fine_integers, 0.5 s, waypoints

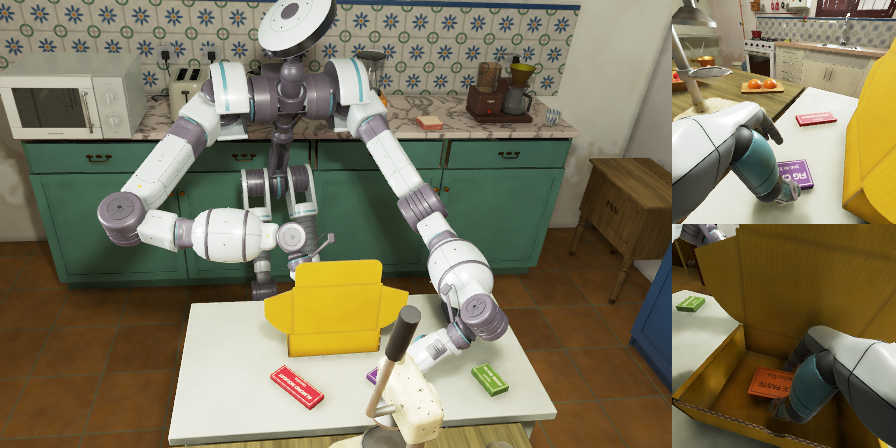R 674 -14 39, 6 36 -93, 98 -21 -2, 31, tips 22 21 153, 22 90 155, 9 55 80. L 888 82 68, -46 -32 -83, -55 83 -1, 48, tips 21 -11 153, 22 -105 154, 8 -54 93. Base. Camera 1706 -341 1034, -81 26 -53, 28 96 4
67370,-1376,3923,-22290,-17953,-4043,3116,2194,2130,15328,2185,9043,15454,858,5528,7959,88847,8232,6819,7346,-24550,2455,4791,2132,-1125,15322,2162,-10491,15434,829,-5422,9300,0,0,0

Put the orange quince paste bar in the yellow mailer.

67317,-1339,1700,-22298,-17944,-4079,3265,2190,2025,15329,2182,9158,15465,858,5529,8040,88855,8237,6833,7345,-24547,2454,4778,2126,-1119,15321,2167,-10493,15432,829,-5419,9236,-2,-15,-2
